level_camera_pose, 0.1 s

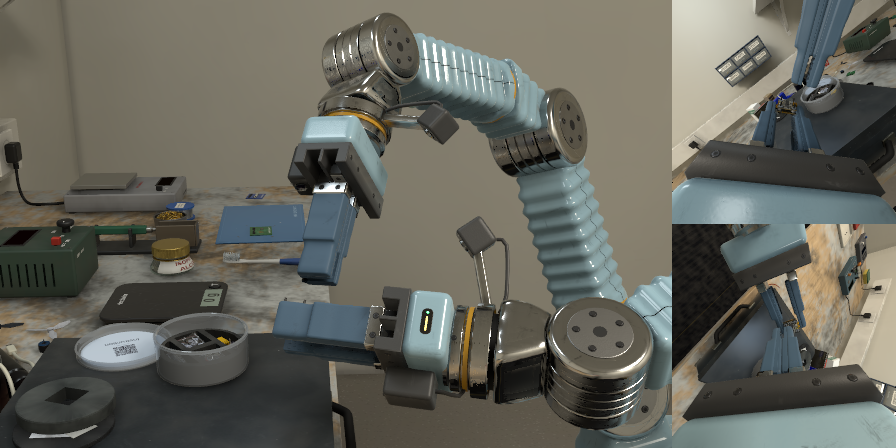R -15 220 603, -21 70 -68, -33 -70 -63, 3. L -33 254 555, -96 0 27, 19 70 68, 24. Camera 1181, 0 29 96, 100 1 0
R496555401479570432467430437003 L492564389404500527519570568024

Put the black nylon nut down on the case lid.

R496556403478570433452432445000 L492564389404500527519570568013
